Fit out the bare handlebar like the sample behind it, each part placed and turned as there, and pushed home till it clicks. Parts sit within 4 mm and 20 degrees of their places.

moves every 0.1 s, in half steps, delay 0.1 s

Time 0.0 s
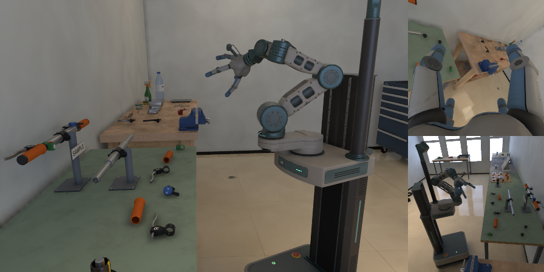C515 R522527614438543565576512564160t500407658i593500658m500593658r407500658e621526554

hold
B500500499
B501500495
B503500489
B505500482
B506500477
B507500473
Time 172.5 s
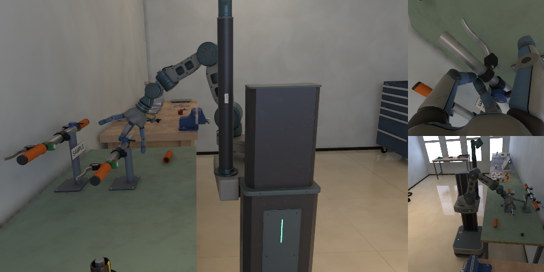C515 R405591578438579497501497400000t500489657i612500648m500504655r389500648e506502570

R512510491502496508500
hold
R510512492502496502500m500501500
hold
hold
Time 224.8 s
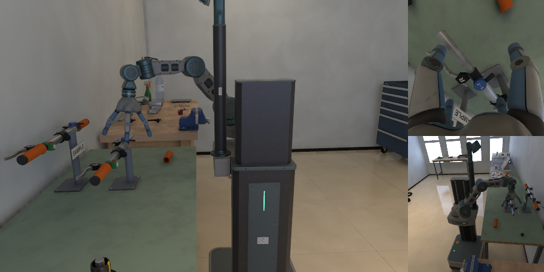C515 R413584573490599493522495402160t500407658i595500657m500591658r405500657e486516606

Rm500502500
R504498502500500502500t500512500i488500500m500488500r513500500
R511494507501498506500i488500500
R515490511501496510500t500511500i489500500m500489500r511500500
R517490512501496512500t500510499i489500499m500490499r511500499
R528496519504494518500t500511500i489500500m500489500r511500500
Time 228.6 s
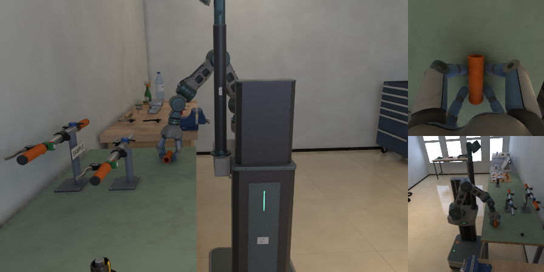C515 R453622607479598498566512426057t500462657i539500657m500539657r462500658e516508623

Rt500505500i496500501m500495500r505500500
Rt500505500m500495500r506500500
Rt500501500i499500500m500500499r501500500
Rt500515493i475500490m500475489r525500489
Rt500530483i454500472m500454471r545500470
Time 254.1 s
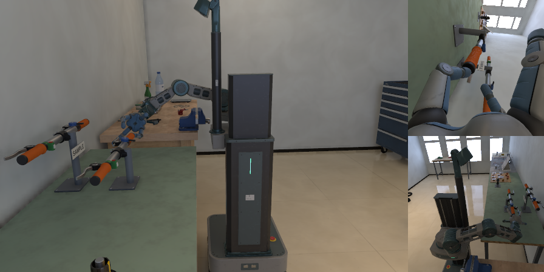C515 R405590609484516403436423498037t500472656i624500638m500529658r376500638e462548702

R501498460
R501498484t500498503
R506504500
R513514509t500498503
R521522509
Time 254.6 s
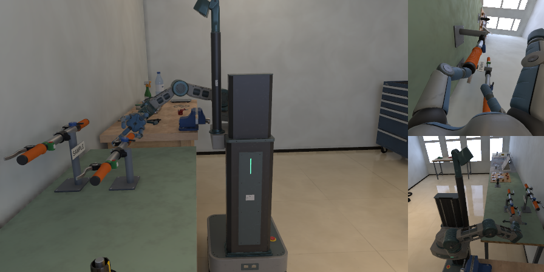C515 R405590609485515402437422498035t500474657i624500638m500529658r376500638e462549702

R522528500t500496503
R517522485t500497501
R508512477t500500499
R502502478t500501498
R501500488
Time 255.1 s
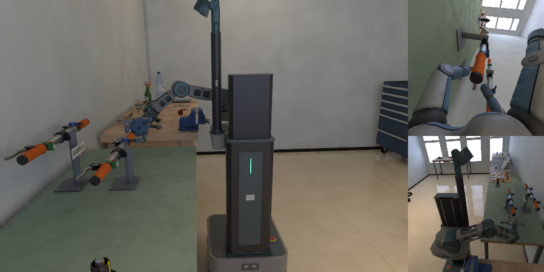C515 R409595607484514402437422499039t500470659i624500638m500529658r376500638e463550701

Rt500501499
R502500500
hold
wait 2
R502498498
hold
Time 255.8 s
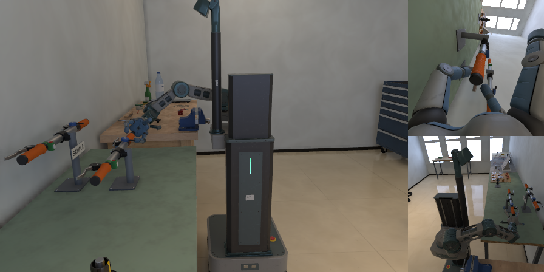C515 R409595606484514402437422500038t500472657i624500638m500529658r376500638e463550700

R502500498
hold
hold
Rt500505500m500494500
hold
Rt500505500m500494499
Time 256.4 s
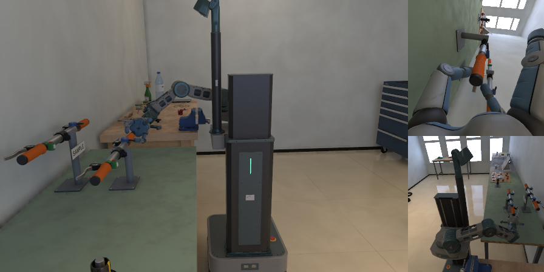C515 R410595606484514402437422500033t500474657i624500638m500526658r376500638e463550700

Rt500505500m500494499
Rt500501500m500497499
Rt500504498i499500501m500492497r501500501
Rt500507496i497500503m500488494r505500504
Rt500508496i494500505m500487494r507500506
Ri493500505m500487494r507500506
Ri493500505r507500505
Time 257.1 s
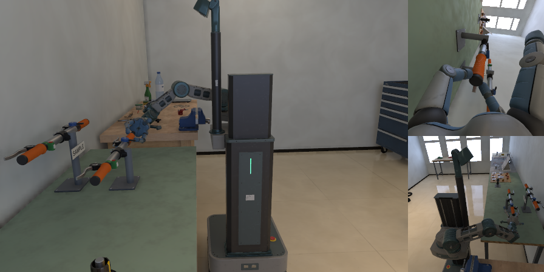C515 R410595606484514402437422500026t500477657i620500641m500522657r381500643e463550700

Ri493500505r507500505
Ri494500504r507500505
Ri494500504r507500505
R500498504i494500504r507500505
R500498506
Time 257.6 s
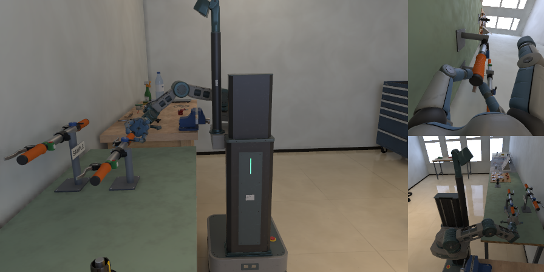C515 R410595606484514402437422500026t500477657i610500648m500522657r391500650e463550700

R501498508i495500503
R499498510t500508497i495500503r500500499
hold
Ri496500503r500500499
Ri496500503r505500503
Ri495500503r508500504
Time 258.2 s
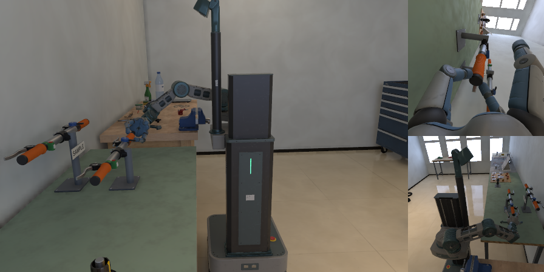C515 R410595606484514402437422499026t500477657i603500653m500522657r395500652e463550700

Rt500506497m500490496r505500502
R500500504t500502499i501500499m500497499r498500499
R500500502t500499500i503500498m500501500r494500497
Rt500497500m500503500
R500498500t500495500m500505500
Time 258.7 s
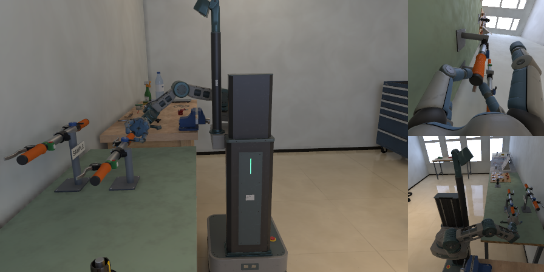C515 R410595606484514402437422500028t500476657i600500654m500523658r398500653e463550700

R502498498t500493500i511500494m500507500r490500493
Rt500496500i513500492m500505500r486500490
Rt500499500i514500491m500501500r487500491
R503498512t500490500i513500490m500511500r491500494
R504496530t500486500i510500492m500515500r494500495
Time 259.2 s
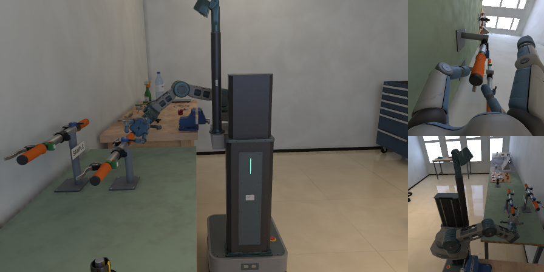C515 R410595606484514402437422500041t500470657i613500647m500530658r384500644e463550700

R511488541r495500496
R519480543
R535468534r498500498
R544454529i501500499
R546454523
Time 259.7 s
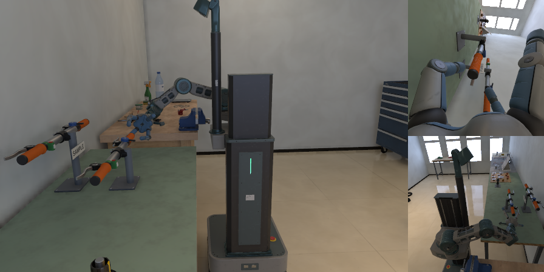C515 R414591615483514402437422500069t500456658i623500639m500544658r377500639e467545707

R537462517
R525476508
R510490503
hold
hold
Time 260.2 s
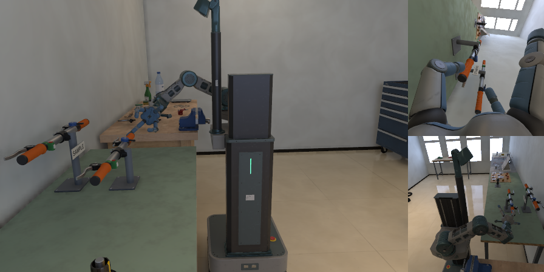C515 R422583619483514402437422500070t500456658i624500638m500545658r376500639e475536711

hold
hold
hold
R500498502
hold
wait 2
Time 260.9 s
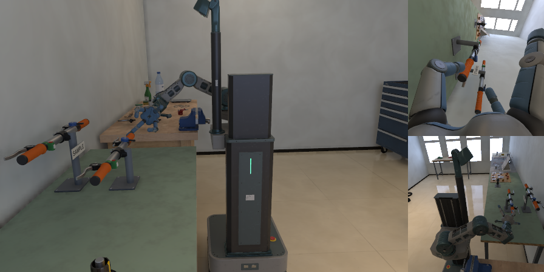C515 R422582619484514402437422500070t500456658i624500638m500545658r376500639e475536711

hold
R500500500
hold
hold
R500500500
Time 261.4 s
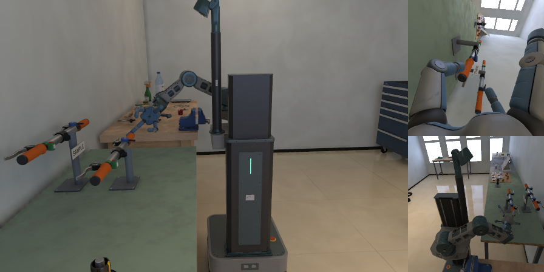C515 R422583619484514402437422500070t500456658i624500638m500545658r376500639e475536711

hold
hold
hold
hold
hold
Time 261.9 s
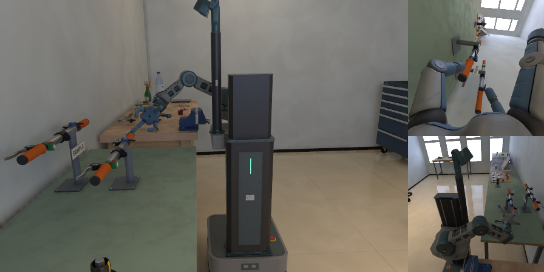C515 R422583619484514402437422500070t500456658i624500638m500545658r376500639e475536711

done
